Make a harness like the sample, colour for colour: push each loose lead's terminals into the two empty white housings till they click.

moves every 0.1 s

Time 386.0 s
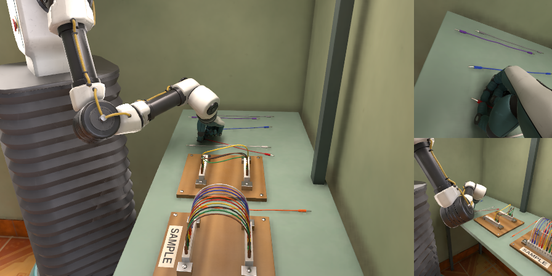C526 R495636517480597510542499591000t518537606i519553608m506544574r490540566l479539560e431587445

Rm500500498r500501498l500500499
R499499500t500503499i501496498l500500498
R499495500t500503499m500500498r500501498
R499490501t500504498i501495498m500500498r500500498l500501498
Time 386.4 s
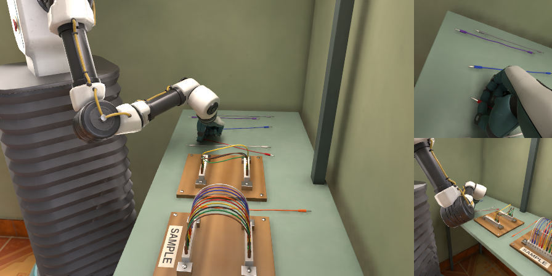C526 R495636517479597510542500591000t518537606i519553608m507544572r490541564l478539558e431586444

R500487501t501505497i501494497m500500498
R500490501t501506497m500500497r500500498l501501498
Rt501507497i501493496m500500497r500501497l501501498
Rt500508497m500500497l500501498
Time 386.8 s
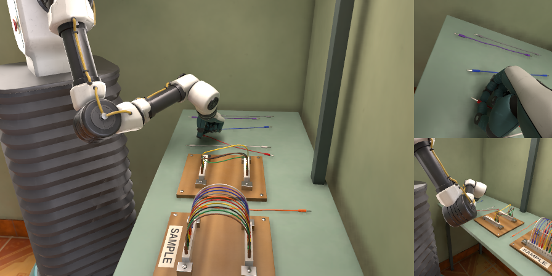C526 R495632517479597510542500591000t518537606i519552608m507544569r490541562l479540556e432585443

Rt501509496i502492495m500500497r500501497l500500498
hold
Rt501509495i502491494m500501498r500501498l500500498
hold
Rt501511494i502490493m500501498r500501498l500501498
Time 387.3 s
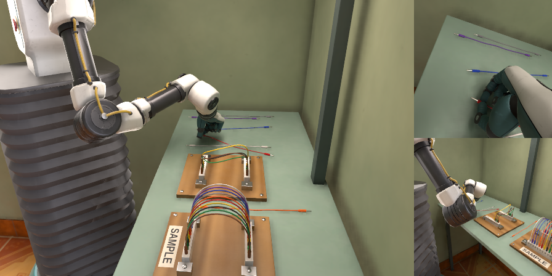C526 R495632517479597510542500591000t518537606i519552608m507545565r490542558l478541553e432585443

R500499501
hold
hold
hold
